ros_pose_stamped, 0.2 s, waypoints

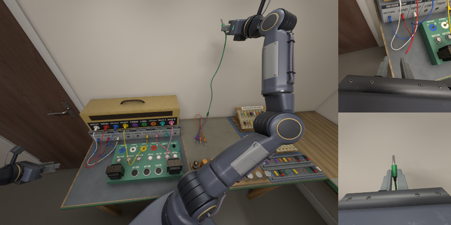R 365 -673 712, 92 -37 -10, -37 -93 0, 12. L 588 220 204, 35 -48 -80, -80 -59 0, 28. Base. Head -40 41. Camera 37 -55 760, 58 -48 -66, -64 -77 0
right_pose: {position: {x: 0.3651, y: -0.6728, z: 0.7118}, orientation: {x: 0.728, y: -0.140, z: 0.659, w: 0.128}}
right_gripper: {position: 0.0120}
left_pose: {position: {x: 0.5877, y: 0.2202, z: 0.2041}, orientation: {x: 0.847, y: -0.428, z: 0.281, w: 0.143}}
left_gripper: {position: 0.0276}
base: {forward: 0.0000, left: 0.0000, turn_left: 0.000}
head: {pan: -0.698, tilt: 0.715}

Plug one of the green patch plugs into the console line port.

right_pose: {position: {x: 0.3651, y: -0.6726, z: 0.7119}, orientation: {x: 0.728, y: -0.140, z: 0.659, w: 0.128}}
right_gripper: {position: 0.0005}
left_pose: {position: {x: 0.5876, y: 0.2203, z: 0.2042}, orientation: {x: 0.847, y: -0.428, z: 0.281, w: 0.143}}
